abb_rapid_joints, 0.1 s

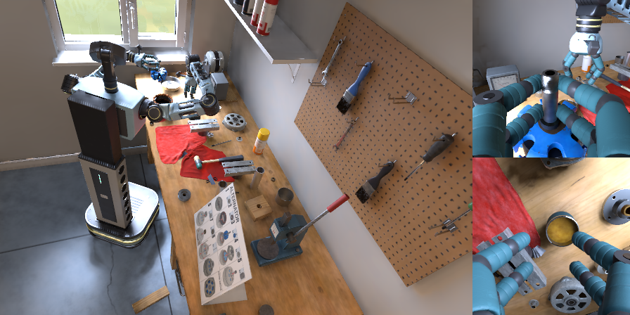R joints -35 111 59 115 114 -101 38, 391 -300 202, 1 -1 -100, 99 11 0, 42, tips 18 -29 131, 19 29 131, -19 29 131, -19 -29 131. L joints 46 22 -30 119 -96 56 -106, 443 -67 293, 17 -98 -9, -98 -17 0, 8, tips 18 11 130, 19 -13 131, -19 -14 131, -19 12 130. Torso joints 674. Base. Camera -1021 -754 1281, 69 4 -72, 25 -95 19
T_ROB_R: MoveAbsJ [-35.3,111.4,59.1,115.2,114.4,-101.3,37.7], vmax, fine, tool0;
T_ROB_R: g_MoveTo 41.9;
T_ROB_R: Set_thumb [18.4,-29.2,131.1];
T_ROB_R: Set_index [18.6,29.0,131.1];
T_ROB_R: Set_middle [-18.6,28.6,131.3];
T_ROB_R: Set_ring [-18.6,-28.7,131.1];
T_ROB_L: MoveAbsJ [45.6,21.5,-29.5,118.8,-96.4,56.1,-106.0], vmax, fine, tool0;
T_ROB_L: g_MoveTo 8.1;
T_ROB_L: Set_thumb [18.1,11.0,130.1];
T_ROB_L: Set_index [18.6,-13.3,130.6];
T_ROB_L: Set_middle [-18.6,-14.1,130.8];
T_ROB_L: Set_ring [-18.6,11.9,130.2];
Set_torso [673.6];
Set_base [0.0,0.0,0.0];

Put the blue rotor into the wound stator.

T_ROB_R: MoveAbsJ [-35.2,111.1,59.1,115.5,114.4,-101.4,37.8], vmax, fine, tool0;
T_ROB_R: Set_thumb [18.4,-28.5,131.0];
T_ROB_R: Set_index [18.6,29.6,131.1];
T_ROB_R: Set_middle [-18.6,29.7,131.1];
T_ROB_R: Set_ring [-18.6,-29.0,131.1];
T_ROB_L: MoveAbsJ [43.6,17.0,-33.9,112.8,-86.4,59.6,-120.8], vmax, fine, tool0;
T_ROB_L: g_MoveTo 0.0;
T_ROB_L: Set_thumb [18.6,-11.0,117.9];
T_ROB_L: Set_index [18.6,22.0,108.0];
T_ROB_L: Set_middle [-18.6,21.6,107.9];
T_ROB_L: Set_ring [-18.6,-21.0,108.5];
